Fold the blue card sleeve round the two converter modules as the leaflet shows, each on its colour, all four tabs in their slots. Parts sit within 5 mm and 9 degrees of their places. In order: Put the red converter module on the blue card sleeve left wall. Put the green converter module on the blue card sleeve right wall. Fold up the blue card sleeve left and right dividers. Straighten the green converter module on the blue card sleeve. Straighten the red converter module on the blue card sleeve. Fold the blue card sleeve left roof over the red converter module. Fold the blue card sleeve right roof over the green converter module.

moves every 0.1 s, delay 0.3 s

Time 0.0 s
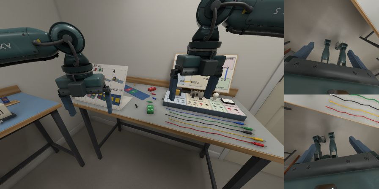C528 R542540314500600500600500510110e605499276 L461553312500600501600500510110e397510273

hold
R500498500 L500498500
R500494500e500494500 L500494500e500494500
R500489500e500488500 L500489500e500488500
R500485500e500483500 L500484500e500483500
R500480500e500481500 L500480500e500481500
R500475500e499479500 L500475500e501478500
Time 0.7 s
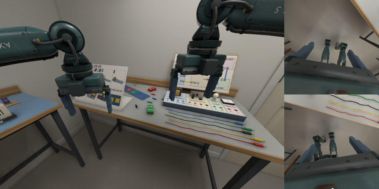C528 R542539314500600500600500510110e605500275 L461553312500600501600500510110e397511273

R500476500e499479500 L500476500e501479500
R500478500e500479500 L500479500e500480500
R500479500e500479500 L500480500e500480500
R500478500e500479500 L500478500e500479500
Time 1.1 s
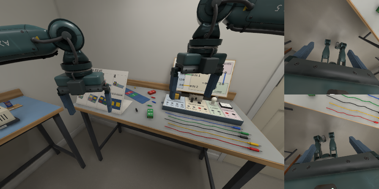C528 R542538314500600500600500510110e604499275 L461551312500600501600500510110e397510273

R500481500e500480500 L500480500e500479500
R500481500e500480500 L500481500e500479500
R500480500e500480500 L500480500e500480500
R500480500e500480500 L500480500e500480500
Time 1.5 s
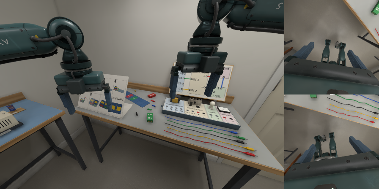C528 R542538314500600500600500510110e604499275 L461551312500600501600500510110e397510273

R500480500e500480500 L500481500e500480500
R500480500e500480500 L500480500e500480500
R500480500e500480500 L500480500e500480500
R500481500e500480500 L500481500e500481500
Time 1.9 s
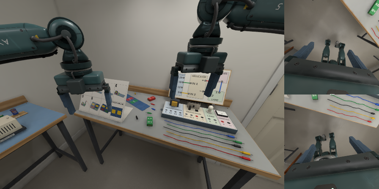C528 R542538314500600500600500510110e604500275 L460552312500600501600500510110e397511273

R500482500e500481500 L500482500e500481500
R500481500e500481500 L500481500e500481500
R500481500e500481500 L500481500e500481500
R500481500e500481500 L500481500e500481500
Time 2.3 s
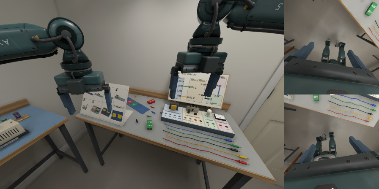C528 R542538314500600500600500510110e604500275 L460552312500600501600500510110e397511273

R500483500e501481500 L500483500e500481500
R500486500e501482501 L500486500e499483501
R500491500e501487501 L500491500e499488501
hold
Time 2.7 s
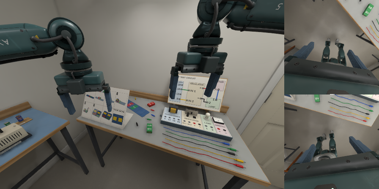C528 R542538314500600500600500510110e604500275 L461552312500600501600500510110e397511273

hold
hold
hold
hold
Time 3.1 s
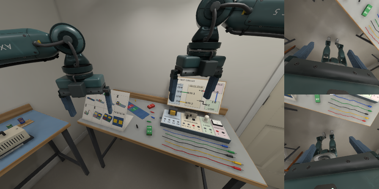C528 R542540314500600500600500510110e605499276 L461554312500600501600500510110e397511273

hold
B503502498
B507506495
B512510491
B518514487
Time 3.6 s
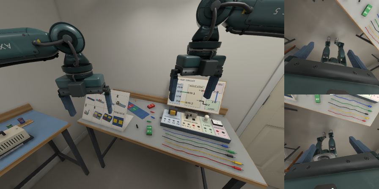C528 R542540314500600500600500510110e605499276 L461553312500600501600500510110e397510273

B522518484
B526521481
B530524479
B534527476
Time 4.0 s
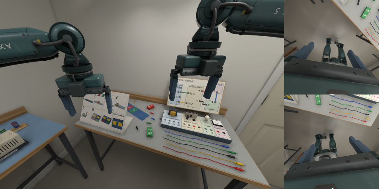C528 R542540314500600500600500510110e604499276 L460553312500600501600500510110e396510273

B537530473
B540532471
B542533470
B544534469
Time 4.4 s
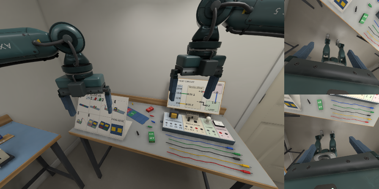C528 R542540314500600501600500510110e606499275 L461553312500600501600500510110e398510270

B545535467
B547536466
B547537466
B546536467
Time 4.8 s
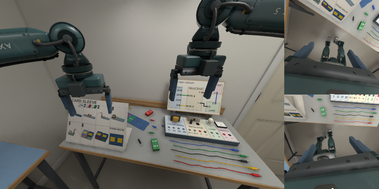C528 R542540314500600500600500510110e605499276 L461553312500600501600500510110e397510273

B545535468
B544534469
B542533470
B540532471
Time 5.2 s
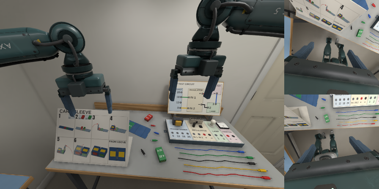C528 R542540314500600500600500510110e606499274 L461553312500600501600500510110e398510270

B537530473
B534527476
B530523479
B525520481
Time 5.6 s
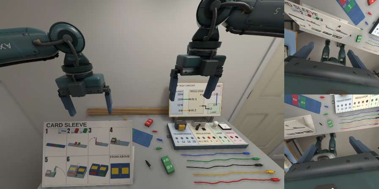C528 R542540314500600500600500510110e605499275 L461553312500600501600500510110e397510273

B521517484
B517514488
B512510491
B507506494
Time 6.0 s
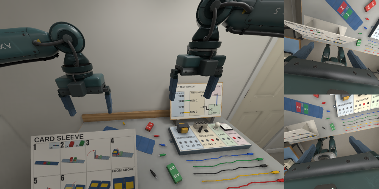C528 R542540314500600500600500510110e605499275 L461553312500600500600500510110e397510271

hold
hold
B501501500
B502502499
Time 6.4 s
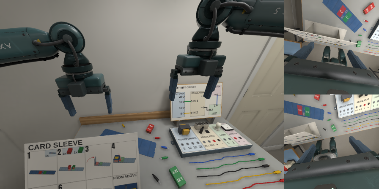C528 R542540314500600500600500510110e605499275 L461553312500600501600500510110e397510273

B503502498
B504503498
B504504497
B504504496
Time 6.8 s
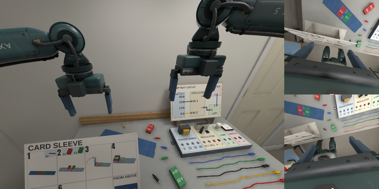C528 R542540314500600500600500510110e605499275 L461553312500600501600500510110e397510273

B505504496
B506504496
B506505496
B507506495
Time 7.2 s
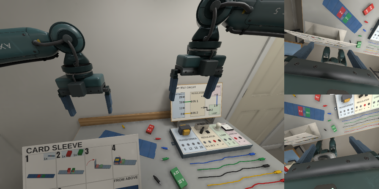C528 R542540314500600500600500510110e605499275 L461553312500600501600500510110e397510273

B507506495
B507506495
B507506495
B508506494
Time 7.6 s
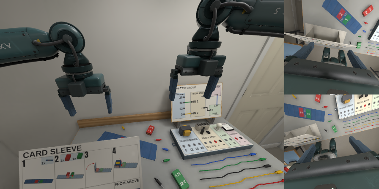C528 R542540314500600500600500510110e605499275 L461553312500600501600500510110e397510273

B508507494
B508507494
B508507494
B509506494
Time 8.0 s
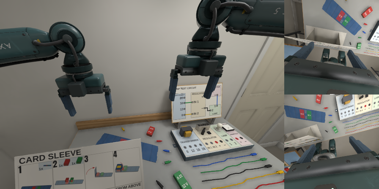C528 R542540314500600500600500510110e605499275 L461553312500600501600500510110e397510273

B509506494
B508507494
B507507494
B507506494
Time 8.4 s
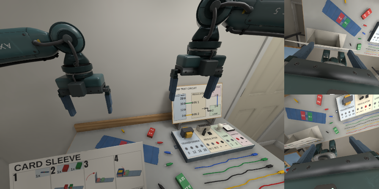C528 R542540314500600500600500510110e605499275 L461553312500600501600500510110e397510273

B507506495
B507506495
B507505496
B506504496
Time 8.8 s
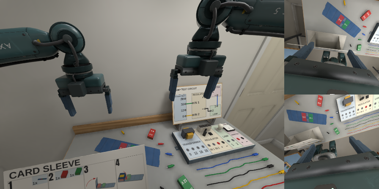C528 R542540314500600500600500510110e605499276 L461553312500600501600500510110e397510273

B505504496
B505504496
B504504497
B503503497
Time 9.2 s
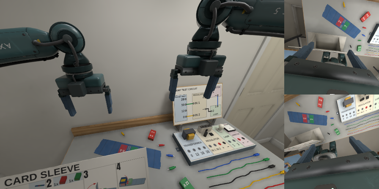C528 R542540314500600500600500510110e605499275 L461553312500600501600500510110e397510273

B503502498
B503502499
hold
B500501499
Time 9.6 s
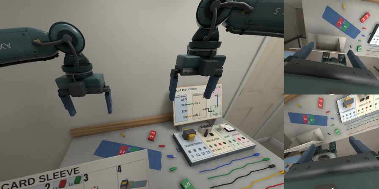C528 R542540314500600500600500510110e605499276 L461553312500600501600500510110e397510273

hold
hold
hold
hold
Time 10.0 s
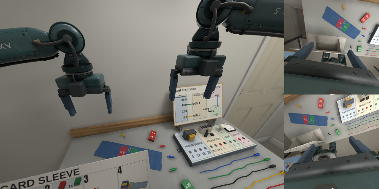C528 R542540314500600500600500510110e605499276 L461553312500600501600500510110e397510273

hold
hold
hold
hold
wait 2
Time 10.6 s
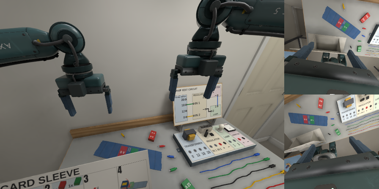C528 R542540314500600500600500510110e605499276 L461553312500600501600500510110e397510273

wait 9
R497517508500502500464
R493534518500505500500
R490546524500507500500e491509518
R489551526500508500500e488510520
R488553527500508500500e487513523
R488552527500508501500e485515524
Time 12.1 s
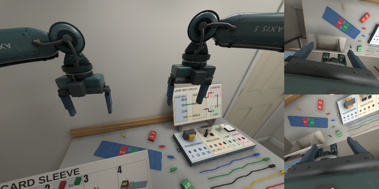C528 R539552320500600500600500503089e602502281 L461553312500600501600500510110e397510273

R489553527500508501500e483517524
R489553527501508500500e481519524
R488553528501508500500e479521525
R488553527500508500500e478523524
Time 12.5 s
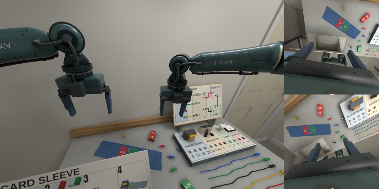C528 R535573331500600499600500493074e598507289 L461553312500600501600500510110e397510273

R488553527500508501500e476526523
R489553528501508501500
R488553528501508500500
R488553528501508500500
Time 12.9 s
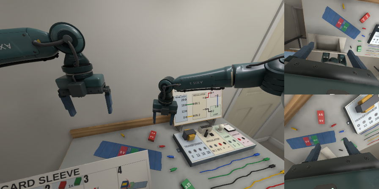C528 R530599344500600499598500479074e586519302 L461554312500600501600500510110e397510273

R488553528501508500500
R489551527501508500500
R490542522501506501500
R493530516500504501500
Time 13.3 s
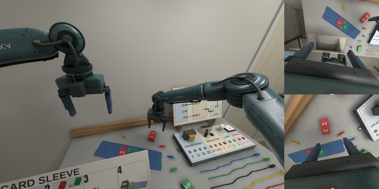C528 R525622356500600500595499468074e574535310 L461553312500600501600500510110e397510273

R496515509501503500500
R499505503501501500500
R500500501
hold
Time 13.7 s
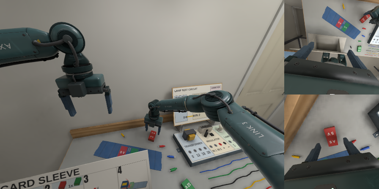C528 R522636363500600499592500461074e566546312 L461553312500600501600500510110e397510273

hold
hold
R501512501
R503525502
R502527502
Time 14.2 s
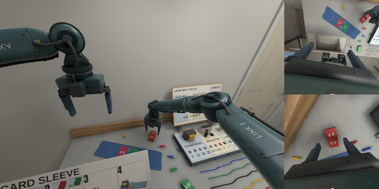C528 R522636363500600500592500461074e565547312 L461553312500600501600500510110e397510273

R501520501
R500511500
R500504500
hold
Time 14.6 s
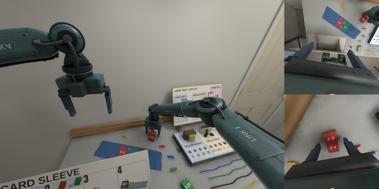C528 R523644364500600500592500461074e563553312 L461554312500600501600500510110e397510273

hold
hold
R500500500500500500460
R500500500500500500460
R500500500500500500460
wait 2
R500500500500500500460
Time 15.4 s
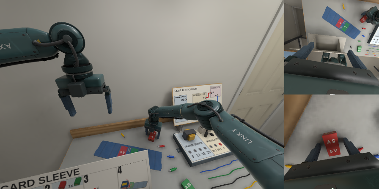C528 R523647364500600500592500461074e562556312 L461553312500600501600500510110e397510273

R500500500500500500467
hold
hold
hold
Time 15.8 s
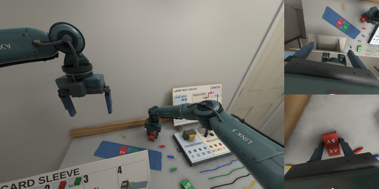C528 R523647364500600500592500461050e562556312 L461553312500600501600500510110e397510273

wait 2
R500494500
R500482500
R494476497
R482479489500499500500
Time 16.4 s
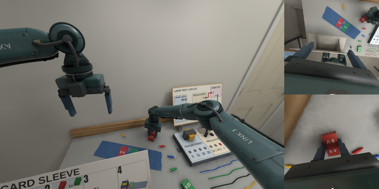C528 R523647364500600500592500461039e562556312 L461553312500600501600500510110e397510273

R470486482500497500500
R461491477500496500500
R456495474499495500500
R454497474499495500500
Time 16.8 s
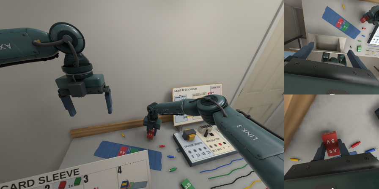C528 R518638361500600501593500462039e562548312 L461553312500600501600500510110e396510273

R455499474500495500500
R455500473500495500500
R456502474500495501500
R457504475500495501500
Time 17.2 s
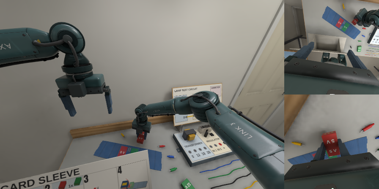C528 R498636350500600500595500469039e551547312 L461553312500600501600500510110e397510273

R462506479500496500500
R471507484
R483506490500499500500
R494503495
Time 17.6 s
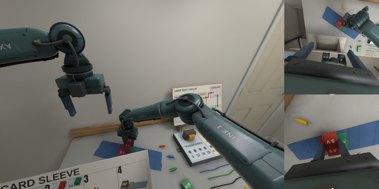C528 R479638340500600500597500477039e537550310 L461553312500600501600500510110e397510273

hold
hold
hold
hold
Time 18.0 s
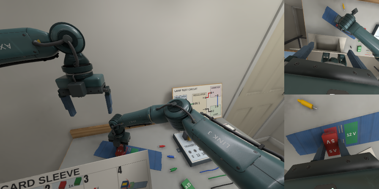C528 R473640336500600500598500478039e534552308 L461553312500600501600500510110e397510273

R502508502
R503517503
R502517502500499501500
R501512501500499501521
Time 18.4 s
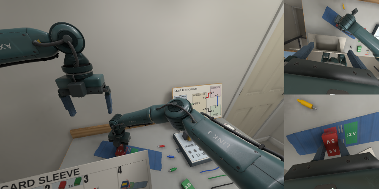C528 R473640336500600500598500478039e534552309 L461553312500600501600500510110e397510273

R501506500500500500500
R500502500
hold
hold
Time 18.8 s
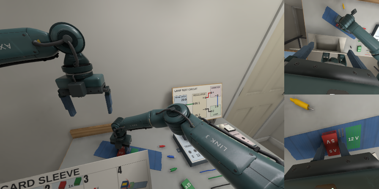C528 R474647337499600499598500479044e533556308 L461553312500600501600500510110e397510273

hold
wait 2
R500486500
R503474500500500500514
R516475498500498500500
